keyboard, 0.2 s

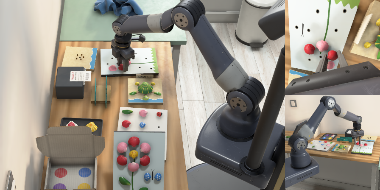R -37 1396 1527, 0 100 2, 58 1 -82, 33. Camera 2230, 3 72 70, 100 -4 0

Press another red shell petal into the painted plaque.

> d1 f3 w1 x10
